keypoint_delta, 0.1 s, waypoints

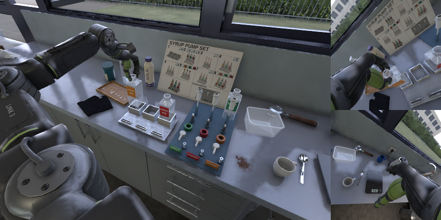R 493 207 209, 0 100 0, 74 0 67, 96, tips 15 -12 123, 21 106 124, 4 106 125, -13 107 122, -28 104 102. L -145 361 645, 0 100 1, -47 1 -88, 21, tips 15 -27 124, 24 -64 126, 5 -63 125, -10 -43 56, -22 -42 51. Base. Head 48 41. Camera 578, 0 66 76, 100 0 0

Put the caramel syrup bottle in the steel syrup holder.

R500500499500499501500499501 L499528501506500511492501485t502480494i498512496m501506498r500500500l501501501 B500500499 E496501
